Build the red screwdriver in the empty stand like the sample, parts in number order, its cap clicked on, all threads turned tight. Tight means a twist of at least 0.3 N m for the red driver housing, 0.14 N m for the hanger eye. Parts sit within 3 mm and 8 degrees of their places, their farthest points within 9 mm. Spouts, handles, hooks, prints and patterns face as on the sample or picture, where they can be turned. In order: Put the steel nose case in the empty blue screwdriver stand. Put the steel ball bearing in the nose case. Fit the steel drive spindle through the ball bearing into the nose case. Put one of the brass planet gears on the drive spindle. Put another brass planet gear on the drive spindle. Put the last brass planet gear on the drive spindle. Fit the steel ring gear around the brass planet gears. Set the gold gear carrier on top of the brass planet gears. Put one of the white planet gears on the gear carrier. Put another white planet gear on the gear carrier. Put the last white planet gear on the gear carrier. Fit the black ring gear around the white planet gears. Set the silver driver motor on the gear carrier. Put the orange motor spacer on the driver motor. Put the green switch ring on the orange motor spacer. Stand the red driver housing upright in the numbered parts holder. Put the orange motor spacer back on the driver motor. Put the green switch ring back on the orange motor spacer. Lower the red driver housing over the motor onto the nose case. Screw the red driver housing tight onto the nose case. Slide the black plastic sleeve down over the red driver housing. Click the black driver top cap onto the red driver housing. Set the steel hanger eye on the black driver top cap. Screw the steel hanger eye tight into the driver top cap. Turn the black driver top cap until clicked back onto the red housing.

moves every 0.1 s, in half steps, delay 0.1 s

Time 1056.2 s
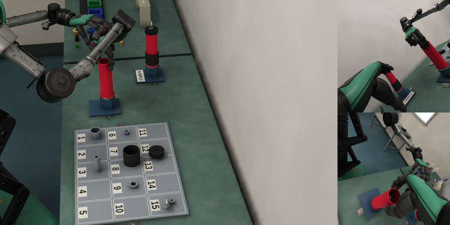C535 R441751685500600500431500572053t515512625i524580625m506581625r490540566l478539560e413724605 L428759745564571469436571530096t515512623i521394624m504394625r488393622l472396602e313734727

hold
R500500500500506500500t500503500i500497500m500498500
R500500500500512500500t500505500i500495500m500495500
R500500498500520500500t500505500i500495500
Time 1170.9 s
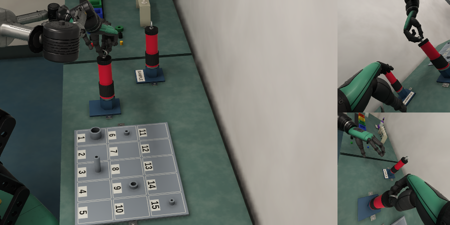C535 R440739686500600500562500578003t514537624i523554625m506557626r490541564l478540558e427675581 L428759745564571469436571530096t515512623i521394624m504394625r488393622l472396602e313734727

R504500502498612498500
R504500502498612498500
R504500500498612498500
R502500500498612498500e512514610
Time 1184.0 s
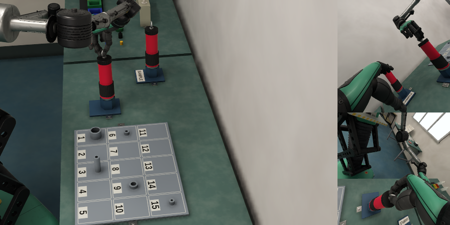C535 R440739684500600500414500550000t514543622i524555625m506553623r490540560l479540555e433675600 L428759745564571469436571530096t515512623i521394624m504394625r488393622l472396602e313734727

Rt502499501i499500500m500501501r500501498l500501498
Rt502498501l500501499
Rr499501501l500500501
R500500498500504500500i500499500r499500502l500499502
R500500498500510500500t501499500r500500503l500499503
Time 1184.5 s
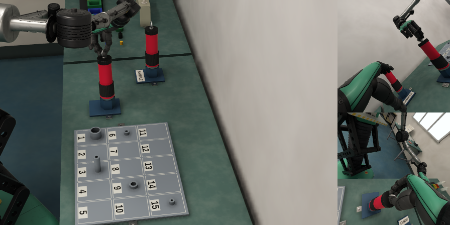C535 R440739685500600500414500550000t515540623i523556625m506554625r490541558l478541553e433675600 L428759745564571469436571530096t515512623i521394624m504394625r488393622l472396602e313734727

R500500500500520500500r500500503
R498500500500534500500l501500502
R498500500500558498500t500499500i501500500r500500502l501500502
R498502502498586498500e482488435
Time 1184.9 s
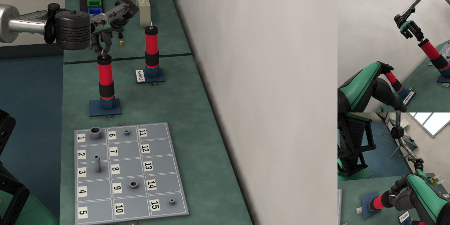C535 R440739685500600500421500562002t515539624i523555625m506555625r490541562l478540556e432675596 L428759745564571469436571530096t515512623i521394624m504394625r488393622l472396602e313734727

R498500502500598500500i500501500r500500502
R498500502500596500500l500499501
R500500502500590498500
R500500504500586498500t501502500i500499500
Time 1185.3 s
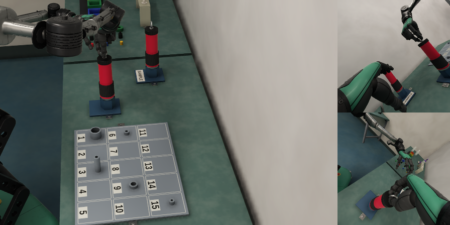C535 R440739685500600499473501596004t515537624i523556625m506556625r490541564l479540557e428673584 L428759745564571469436571530096t515512623i521394624m504394625r488393622l472396602e313734727

R498500504500582500500t500503500m500498499r500500499l500500499
R500500504500582500500r500500498l500501498
R502500502500584500500
R502500504500588498500t501501500m500499500
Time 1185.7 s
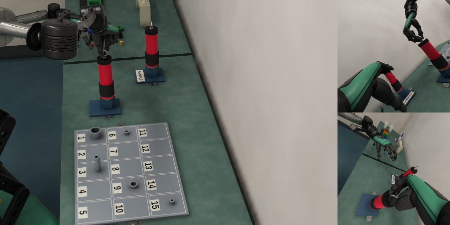C535 R440739685499600499530501595002t515539624i523555625m506556625r490541563l478539557e426672580 L428759745564571469436571530096t515512623i521394624m504394625r488393622l472396602e313734727

R504500504500596498500t501500500l501500500e520500547
R504500504500606498500l501500501
R504500502498612498500t501500500r500500501e530498595
R504502500498612498500i500501500
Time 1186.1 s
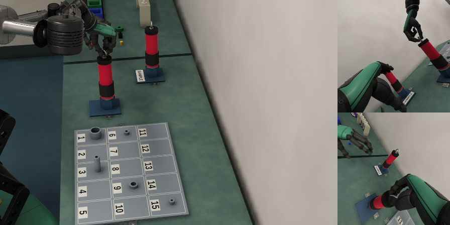C535 R440739686499600501583500556003t515538624i523555625m506556625r490541562l479540556e430673588 L428759745564571469436571530096t515512623i521394624m504394625r488393622l472396602e313734727

R506500500498612498500r500500501e520498607
R504500500498612500500l500499501
R504498500496602500500r500500501
R502500498496588500500
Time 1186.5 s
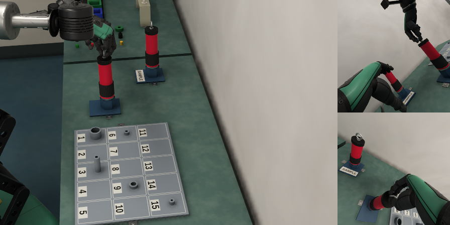C535 R441740686500600502598500481004t515537624i523556625m506556625r490541563l479540557e434673608 L428759745564571469436571530096t515512623i521394624m504394625r488393622l472396602e313734727

R502500498496564500500e498502552
R500500498498542500500e497486536
R500498500498522500500
hold
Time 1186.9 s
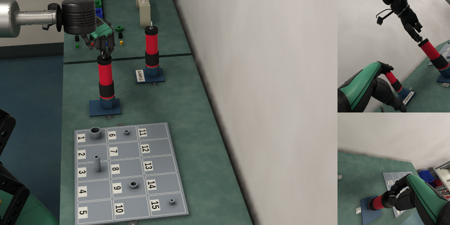C535 R442740686500600500579500438004t515537625i523556625m506556625r490541564l479539558e434674619 L428759745564571469436571530096t515512623i521394624m504394625r488393622l472396602e313734727

hold
hold
R500500500500486500500t500501500m500499500
R498498500502472500500t500501500m500499500
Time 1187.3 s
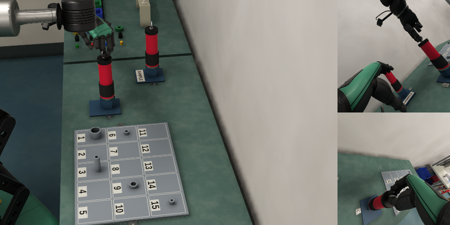C535 R442739686500600500576500435004t515537625i523556625m506556625r490541564l479539558e433674621 L428759745564571469436571530096t515512623i521394624m504394625r488393622l472396602e313734727

R498498500502454500500t500499500i500501500m500501500
R498500500500442502500t500498500i500502500m500502500e502484458
R498500500500430502500t500495500i500505500m500506500
R496500500500420500500t500491500i500510500m500510500r500500501l500500501
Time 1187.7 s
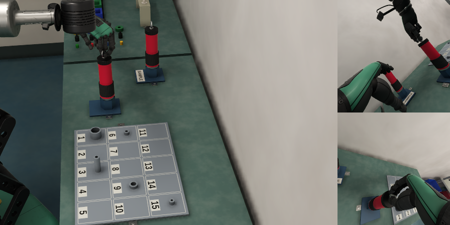C535 R442739686500600500592500460005t514536625i523557625m506556625r490541564l479539558e434672615 L428759745564571469436571530096t515512623i521394624m504394625r488393622l472396602e313734727

R496498500502414500500t501486500i500514501m500514500
R496500498502412502500m500511500r500500502l500500501e489492414
R496498498502404502500
R496500498502394502500i500502500
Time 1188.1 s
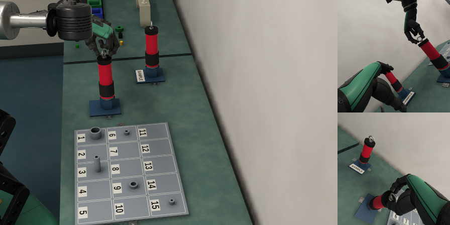C535 R441739686500600500598500518032t515523625i523571626m506570625r490541565l478539559e433670600 L428759745564571469436571530096t515512623i521394624m504394625r488393622l472396602e313735727

R496500498502394500500
R498500498502398502500e476498435
R498498498502406502500
R502498498502414502500
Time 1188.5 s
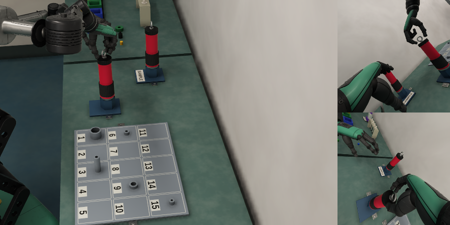C535 R440740686500600499561501579036t515521625i523573626m506572625r490541566l478539559e428671583 L428759745564571469436571530096t515512623i521394624m504394625r488393622l472396602e313735727

R502500496502420502500
R502498498502422502500
R502498498502422502500
R502500498502420502500
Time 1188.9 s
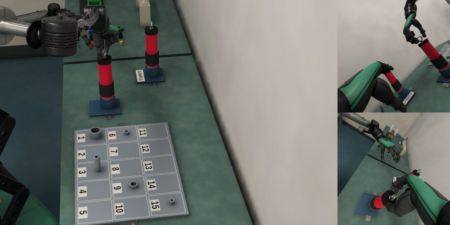C535 R440739685500600499507501600037t515521625i523573626m506572625r490541566l478539559e427671581 L428759745564571469436571530096t515512623i521394624m504394625r488393622l472396602e313734727

R502500498502408500500
R500498496502398500500
R500498498502400502500
R500498498500414502500
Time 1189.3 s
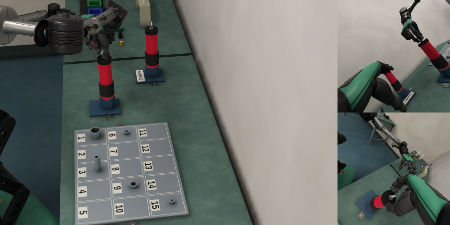C535 R441739684501600500447501585037t515521625i523573626m506572625r490541566l478539559e430673589 L428759745564571469436571530096t515512623i521394624m504394625r488393622l472396602e313734727

R500500498500440500500
R500500498500464500500
R500498500500482500500
hold
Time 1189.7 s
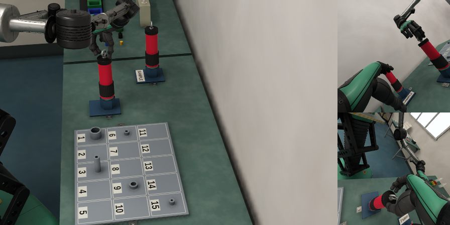C535 R441739684500600500415500553037t515521625i523573626m506572625r490541566l478539559e433675599 L428759745564571469436571530096t515512623i521394624m504394625r488393622l472396602e313734727

R500500500
hold
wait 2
Rt500507500i500493500m500494500
Rt500512500i500487500m500488500
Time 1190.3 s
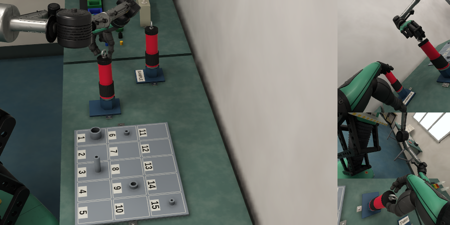C535 R441739684500600500414500550036t515521625i523573626m506572625r490541566l478539559e433675600 L428759745564571469436571530096t515512623i521394624m504394625r488393622l472396602e313734727

Rt500513500i500486500m500488500
R500500500t500505499i500496499m500497499
Rt502519493i499490496m500491496r500500498l501501499
Rt500503500i500498500m500496500r500499500l501500501
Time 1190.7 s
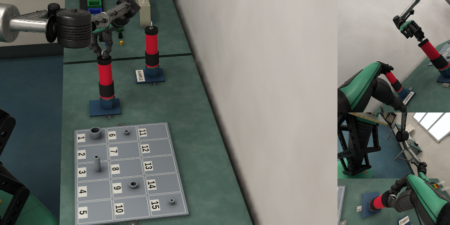C535 R441739684500600500414500550011t515534624i524560625m506561625r490541566l478539559e433675600 L428759745564571469436571530096t515512623i521394624m504394625r488393622l472396602e313734727

Rt501509497i499494498m500495498r500500499l501500500
Rt502519491i498489495m499492495r500500497l500500498
Rt503524488i498487494m499490494
Rt503512494i498492497m500496498r500500497l501500497
